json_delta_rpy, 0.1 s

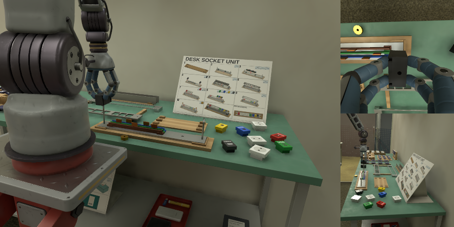R 624 93 135, 4 -4 -100, 0 100 -4, 24, tips 18 -19 146, 18 22 146, -18 20 146, -18 -20 146. Base. Camera -65 -368 322, 91 27 -30, 30 -95 4

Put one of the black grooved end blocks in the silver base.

{"arm": {"position": {"x": 0.0, "y": 0.0, "z": -3.0}, "rotation": {"roll": 0.0, "pitch": 0.0, "yaw": 1.0}, "grip": 0.08}}
